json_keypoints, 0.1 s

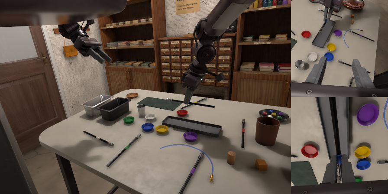R 529 27 129, -5 31 -95, -99 -17 -1, 8. L 351 303 319, 22 -73 -64, -91 -40 14, 48. Base. Camera -80 -321 422, 67 65 -36, 66 -74 -9
{"right": {"points": [534.2, -10.3, 243.1, 542.4, 29.1, 129.2, 514.9, 24.5, 129.1]}, "left": {"points": [324.5, 390.4, 396.6, 320.1, 289.0, 324.0, 382.2, 316.1, 314.7]}, "base": [0.0, 0.0, 0.000]}

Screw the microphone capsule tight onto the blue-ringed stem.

{"right": {"points": [534.6, -10.4, 239.7, 539.0, 28.4, 125.8, 519.0, 25.1, 125.7]}, "left": {"points": [324.4, 390.5, 396.5, 320.2, 289.1, 324.0, 382.3, 316.1, 314.8]}, "base": [-0.1, -0.1, 0.000]}
